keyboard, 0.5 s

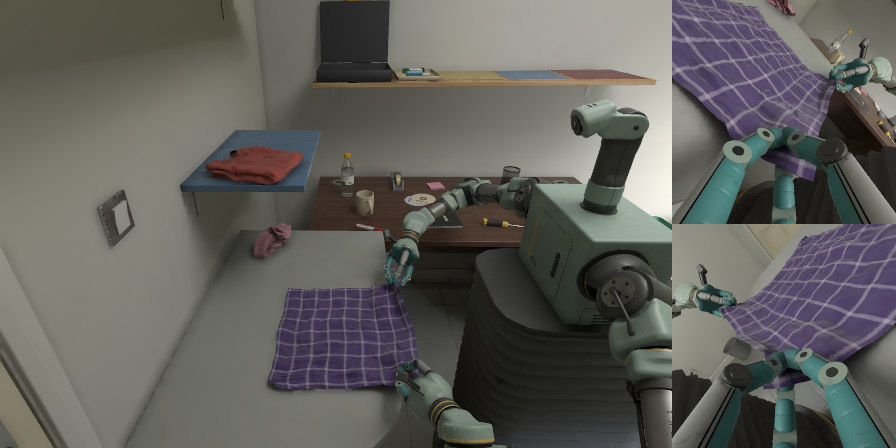R 164 705 934, -38 32 -86, -18 89 42, 0, tips 0 -3 148, 7 4 149, -9 7 148. L 147 705 602, -27 32 91, 23 -89 39, 0, tips 0 5 149, 3 -5 148, -10 -6 148. Base. Camera 1543, -1 48 88, 100 2 0

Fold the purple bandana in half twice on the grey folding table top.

R> a23 r25 w1 k3 e5 l16 z38 L> a19 r24 w1 i1 q5 l16 z39
